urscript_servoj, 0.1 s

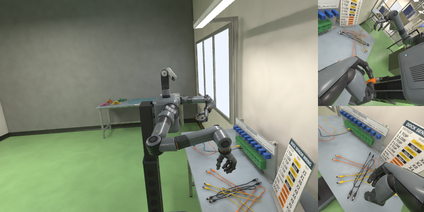R joints -33 63 36 119 92 -87 -9, 335 -470 243, -38 17 -91, 89 34 -31, 24, tips 17 26 124, 25 67 125, 6 67 125, -14 67 121. L joints 24 76 -22 127 138 -89 24, 291 147 343, -94 -16 -31, -30 82 49, 1, tips 17 -33 108, 25 -56 110, 6 -45 63, -14 -43 57. Torso joints 811. Base. Camera 71 -1491 849, -5 98 -22, 100 4 -9
servoj([-0.5726, 1.0968, 0.6272, 2.0688, 1.6108, -1.5136, -0.1611]) # right
rq_move(191) # right
set_thumb([0.017, 0.026, 0.124]) # right
set_index([0.025, 0.067, 0.125]) # right
set_middle([0.006, 0.067, 0.125]) # right
set_ring([-0.014, 0.067, 0.121]) # right
servoj([0.4206, 1.3229, -0.3877, 2.2189, 2.4138, -1.5491, 0.4222]) # left
rq_move(252) # left
set_thumb([0.017, -0.033, 0.108]) # left
set_index([0.025, -0.056, 0.110]) # left
set_middle([0.006, -0.045, 0.063]) # left
set_ring([-0.014, -0.043, 0.057]) # left
set_torso([0.811])
set_base([0.000, 0.000, 0.0000])

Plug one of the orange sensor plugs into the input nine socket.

servoj([-0.5737, 1.0955, 0.6271, 2.0686, 1.6097, -1.5126, -0.1629]) # right
rq_move(190) # right
set_ring([-0.015, 0.067, 0.121]) # right
servoj([0.2734, 1.4491, -0.1459, 2.2064, 2.6591, -1.4634, 0.5188]) # left
rq_move(255) # left
set_thumb([0.020, -0.046, 0.102]) # left
set_index([0.024, -0.043, 0.102]) # left
set_ring([-0.013, -0.043, 0.057]) # left
set_base([0.000, 0.000, -0.0001])
